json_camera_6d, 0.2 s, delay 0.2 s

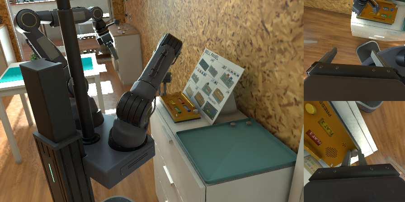R 61 -48 1575, 7 90 42, -97 -4 24, 21. L -201 -245 1419, 35 80 49, 31 39 -87, 110. Base. Camera 1493, -7 -90 -43
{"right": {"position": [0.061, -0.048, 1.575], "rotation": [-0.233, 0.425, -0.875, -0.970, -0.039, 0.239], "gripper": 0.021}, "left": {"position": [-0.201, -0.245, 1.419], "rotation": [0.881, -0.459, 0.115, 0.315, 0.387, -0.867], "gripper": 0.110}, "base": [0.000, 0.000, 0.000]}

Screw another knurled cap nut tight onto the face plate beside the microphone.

{"right": {"position": [0.060, -0.047, 1.575], "rotation": [-0.918, 0.223, -0.327, -0.389, -0.363, 0.847], "gripper": 0.000}, "left": {"position": [-0.201, -0.245, 1.419], "rotation": [0.881, -0.458, 0.115, 0.315, 0.388, -0.866], "gripper": 0.110}, "base": [0.000, 0.000, 0.000]}
